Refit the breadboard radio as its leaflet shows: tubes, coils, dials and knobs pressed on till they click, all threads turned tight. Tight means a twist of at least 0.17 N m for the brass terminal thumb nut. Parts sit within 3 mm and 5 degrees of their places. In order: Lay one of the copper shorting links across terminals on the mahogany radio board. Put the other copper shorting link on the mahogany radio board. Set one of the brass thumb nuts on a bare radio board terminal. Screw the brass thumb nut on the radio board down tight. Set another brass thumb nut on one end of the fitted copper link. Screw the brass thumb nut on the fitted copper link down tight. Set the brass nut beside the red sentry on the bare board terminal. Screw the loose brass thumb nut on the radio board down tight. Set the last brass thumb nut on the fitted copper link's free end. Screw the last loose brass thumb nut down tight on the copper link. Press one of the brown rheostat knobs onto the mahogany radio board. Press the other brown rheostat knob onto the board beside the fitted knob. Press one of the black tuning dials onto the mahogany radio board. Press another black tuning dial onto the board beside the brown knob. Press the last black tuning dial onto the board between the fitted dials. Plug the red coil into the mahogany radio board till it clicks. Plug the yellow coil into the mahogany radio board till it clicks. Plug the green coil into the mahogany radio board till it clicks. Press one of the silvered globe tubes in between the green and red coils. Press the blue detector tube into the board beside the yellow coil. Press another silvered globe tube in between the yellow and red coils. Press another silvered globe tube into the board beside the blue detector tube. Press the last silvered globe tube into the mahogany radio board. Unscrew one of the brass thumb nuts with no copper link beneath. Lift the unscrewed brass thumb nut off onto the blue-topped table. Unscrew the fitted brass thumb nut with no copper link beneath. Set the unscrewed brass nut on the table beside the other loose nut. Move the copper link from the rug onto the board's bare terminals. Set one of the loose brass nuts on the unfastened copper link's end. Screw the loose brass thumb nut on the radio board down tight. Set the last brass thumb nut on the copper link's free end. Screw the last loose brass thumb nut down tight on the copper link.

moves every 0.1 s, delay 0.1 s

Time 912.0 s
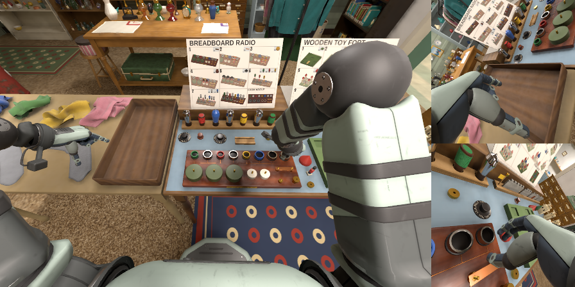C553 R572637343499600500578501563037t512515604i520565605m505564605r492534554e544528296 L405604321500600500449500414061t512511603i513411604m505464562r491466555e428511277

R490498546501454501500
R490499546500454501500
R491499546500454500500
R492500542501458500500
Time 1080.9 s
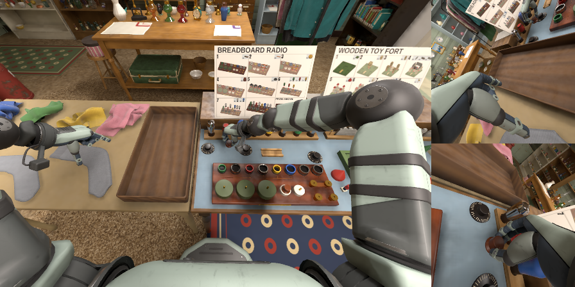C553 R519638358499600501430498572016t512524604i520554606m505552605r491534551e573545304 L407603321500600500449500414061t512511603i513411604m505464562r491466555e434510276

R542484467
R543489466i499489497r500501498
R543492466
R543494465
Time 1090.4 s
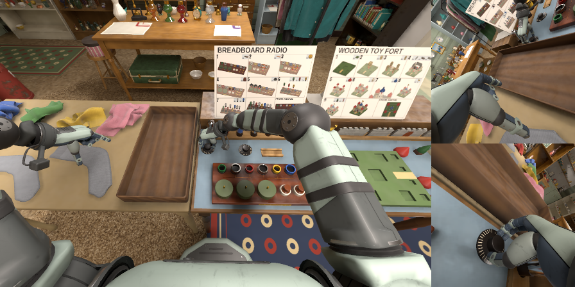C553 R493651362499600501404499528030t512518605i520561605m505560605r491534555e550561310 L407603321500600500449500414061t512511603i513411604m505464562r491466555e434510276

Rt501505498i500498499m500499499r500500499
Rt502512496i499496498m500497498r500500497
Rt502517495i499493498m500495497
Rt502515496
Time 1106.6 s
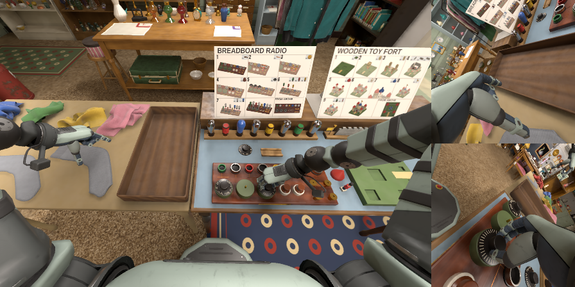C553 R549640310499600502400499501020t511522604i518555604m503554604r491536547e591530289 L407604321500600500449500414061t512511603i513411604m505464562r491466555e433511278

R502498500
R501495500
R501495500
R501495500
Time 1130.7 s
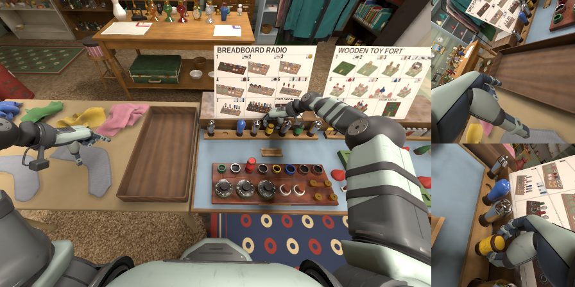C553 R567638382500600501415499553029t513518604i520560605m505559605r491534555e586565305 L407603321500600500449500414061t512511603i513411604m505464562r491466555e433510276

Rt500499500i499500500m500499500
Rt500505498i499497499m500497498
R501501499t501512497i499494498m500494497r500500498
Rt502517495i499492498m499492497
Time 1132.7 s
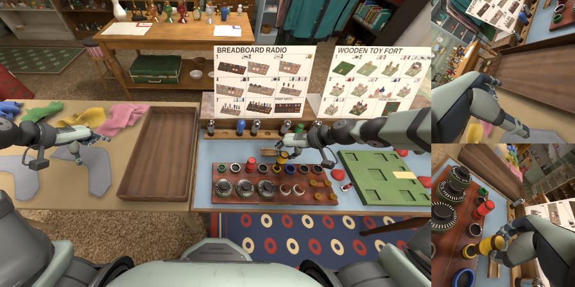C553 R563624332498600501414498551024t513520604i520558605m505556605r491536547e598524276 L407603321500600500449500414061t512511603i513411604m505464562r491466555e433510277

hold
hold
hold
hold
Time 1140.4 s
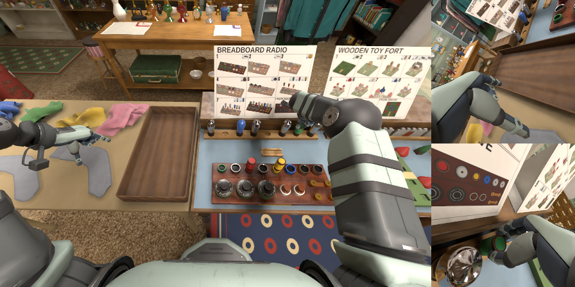C553 R602638381500600500587500549025t513519604i520557605m505557605r492534554e570557308 L407603321500600500449500414061t512511603i513411604m505464562r491466555e433510276

R501488499501499500500i499491498r500500498
R500476498501496500500m500492498r500500498
R497462497500490500500r500500498
R492455494500484500500
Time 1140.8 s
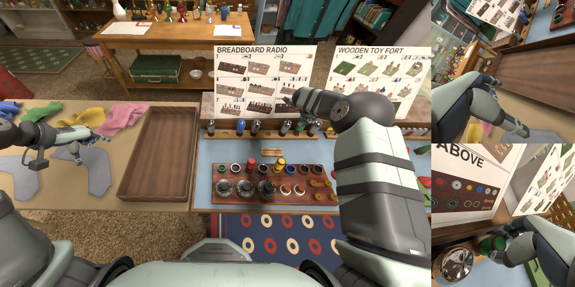C553 R601632380500600501585500552025t513520604i521557605m506557605r492534551e571552307 L407603321500600500449500414061t512511603i513411604m505464562r491466555e433510276

R483453488500481500500i498491498r500500498
R472457483500479500500
R463467478500479500500
R457477475500479501500r500501498
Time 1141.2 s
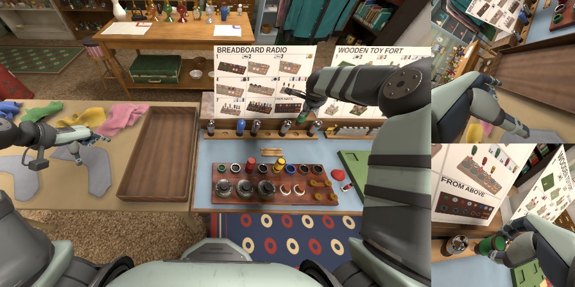C553 R591613376500600501567499574025t513520604i520557605m506557605r492534549e574532297 L407603321500600500449500414061t512511603i513411604m505464562r491466555e433510276

R453486473499479501500
R452492473499479500500
R451498472500479500500
R451502472500479501500r500501499e493486487
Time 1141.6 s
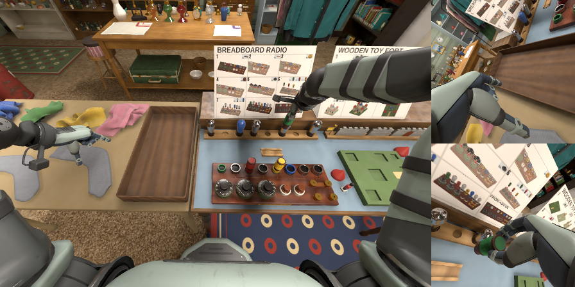C553 R571607365500600501541499591025t513520604i520557605m506557605r492535547e573519287 L407603321500600500449500414061t512511603i513411604m505464562r491466555e433510276

R451505472500479501500e492490491
R452508472500479500500
R451511472500479500500
R451512473500479500500
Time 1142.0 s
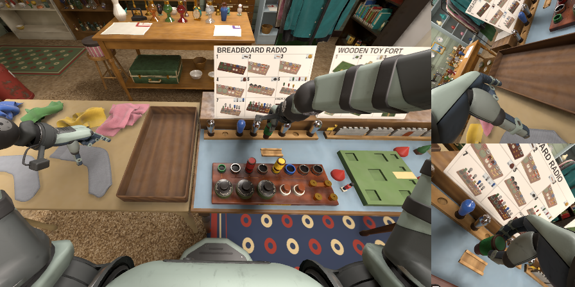C553 R549609353500600501511499599025t513520604i520557605m506557605r491536546e572514282 L407603321500600500449500414061t512511603i513411604m505464562r491466555e433510276

R452514473499479500500
R454515473499479501500
R453517473500478501500
R454517474500479501500
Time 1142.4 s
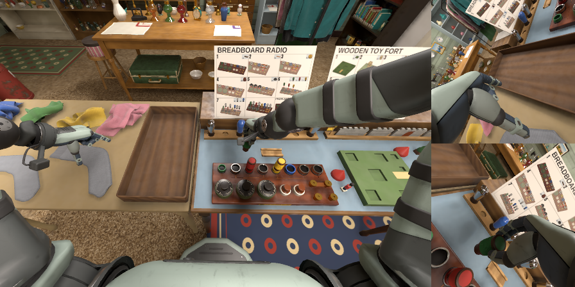C553 R529615342499600501480499598025t513520604i520557605m506557605r491536546e567513282 L407603321500600500449500414061t512511603i513411604m505464562r491466555e433510276

R457518475500481500500
R462518478500483500500
R474519484500487500500
R486518491500492501500
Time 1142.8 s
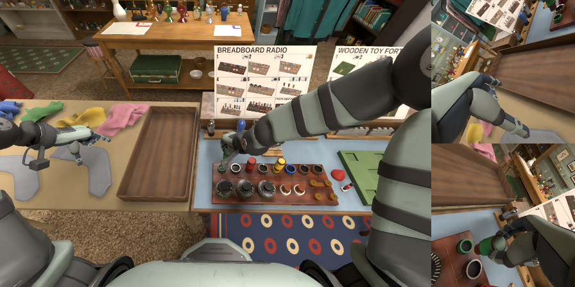C553 R511622332499600501455499589025t513520604i520557605m506557605r491536546e559516287 L407603321500600500449500414061t512511603i513411604m505464562r491466555e434510276

R495511496
hold
hold
hold
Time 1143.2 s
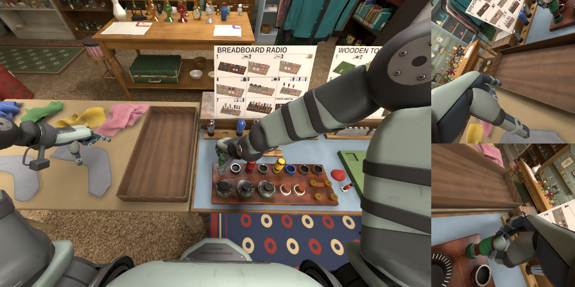C553 R508626331499600501451498587025t513520604i520557605m506557605r491536546e556519290 L407603321499600500449500414061t512511603i513411604m505464562r491466555e434510276

hold
R501504500500500499500
R501508501
R501510500499500499500
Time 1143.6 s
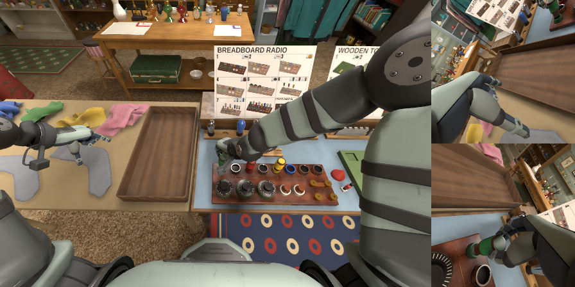C553 R508627331499600501451499587025t513520604i520557605m506557605r491536546e556519290 L407603321500600500449500414061t512511603i513411604m505464562r491466555e434510276

R501508500
R501507500
R502506499
R502504499
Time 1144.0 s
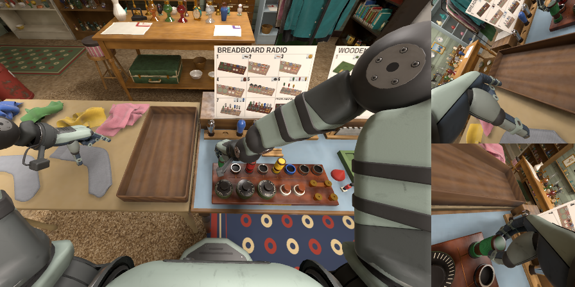C553 R508630331500600500451500587025t513520604i520557605m506557605r491536546e554522292 L407603321500600500449500414061t512511603i513411604m505464562r491466555e434510276

hold
hold
R501503499t502521494i499489497m499490496r500500501
R501506499t504533486i498483494m499484492
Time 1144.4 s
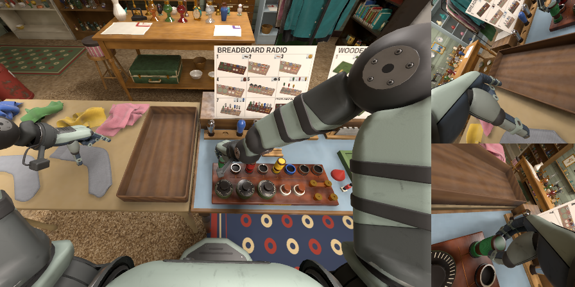C553 R508630331500600500451500587025t513520604i520557605m506557605r491536546e554522293 L407603321500600500449500414061t512511603i513411604m505464562r491466555e434510276

R502508499t505538481i497480492m499481490
R502508498t505539480i496478492m499480490
R503509497
R503512497
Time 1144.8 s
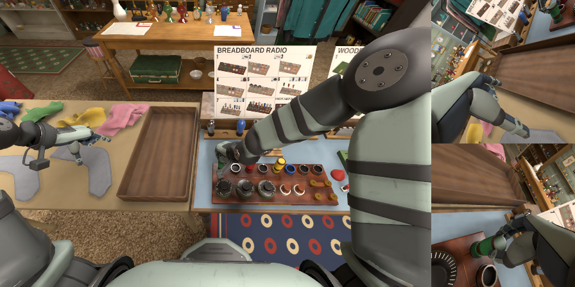C553 R508632332500600501451499587023t513521604i520557605m506556604r491536547e554524294 L407603321500600500449500414061t512511603i513411604m505464562r491466555e433510277

R504514496t506539481m499480491r500500499
R504516496
R504515496
R503513496
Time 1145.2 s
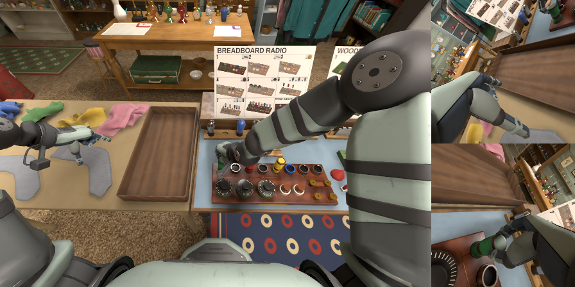C553 R508633332499600502452498587024t513520604i520556605m508556604r491536547e553525295 L407603321500600500449500414061t512511603i513411604m505464562r491466555e433510278

R502507497
R501500499
R501498499
R501497499
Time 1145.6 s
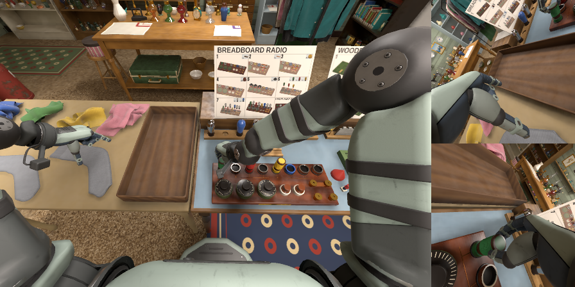C553 R508632331500600500451500587024t513520604i520556605m509556605r491536546e554524294 L407603321500600500449500414061t512511603i513411604m505464562r491466555e433510277

hold
R501497499
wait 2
R501499499t502522493i499489497m497490496
Rt500501500i500499500m500499500
Rt500499500i500501500m501501500
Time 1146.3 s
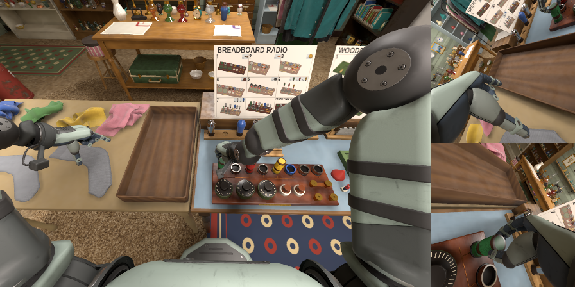C553 R508632331500600500451500587024t513520604i520557605m508556605r491536546e554523293 L407603321500600500449500414061t512511603i513411604m505464562r491466555e434510276

R501498499
R501489500500499500500t500500499i499501500m501501500
R501480503m500501500
R498476515500497500500t500497500i500505500m500505500
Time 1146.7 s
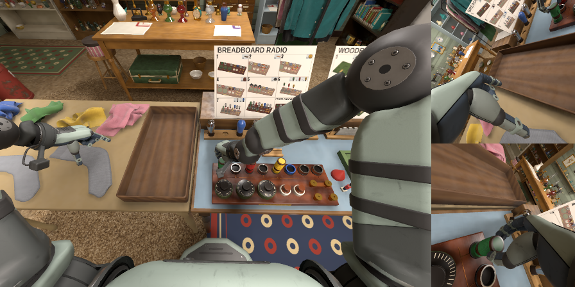C553 R508630331500600500451500587029t513517604i520558606m509558606r491536546e554522292 L407603321500600500449500414061t512511603i513411604m505464562r491466555e434510276

R495479529500495500500t500494500i500508499m499508499r500499504
R492484541500493500500t500492501i500510500m500510500r500498505
R490489546500493501500t500492500i500509500m497509500r500498506
R489492548500493501500t500495500r500499505
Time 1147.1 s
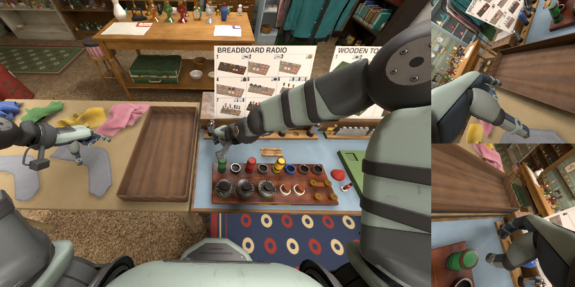C553 R506620343500600501445499584041t513512604i520566605m508566605r492535550e557520291 L407603321500600500449500414061t512511603i513411604m505464562r491466555e433510277

R489493548500493500500r500500504
R489494548501492500500
R489495547501493501500
R491497543501494501500
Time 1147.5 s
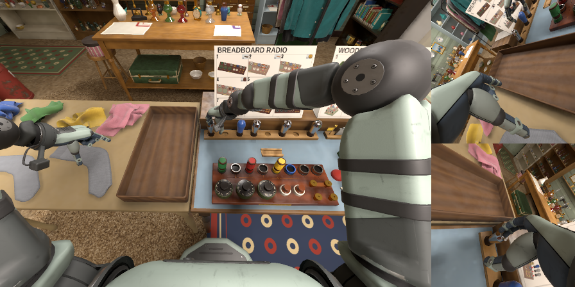C553 R501617364500600500436500577051t513508604i520571606m506571605r492534555e553529298 L407603321500600500449500414061t512511603i513411604m505464562r491466555e434510276

R492500538500495501500
R495506526501496500500
R497510513501498500500
R500507505
